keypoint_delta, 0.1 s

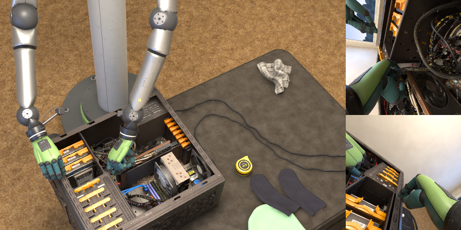R -290 1532 820, 25 90 -37, 47 -44 -76, 0, tips 11 46 121, 22 49 125, 3 54 126, -13 51 122, -27 53 110. L -79 1610 874, 36 84 -41, 83 -9 54, 8, tips 14 -34 102, 17 -68 110, 6 -45 63, -10 -43 56, -22 -42 51. Camera 2211, 4 82 57, 100 -5 0

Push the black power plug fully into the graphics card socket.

R499500500t501500500i500499500m500497499r500500500l500500500 L500500501502500502494500497t500501501i500500500r500500500l500500500
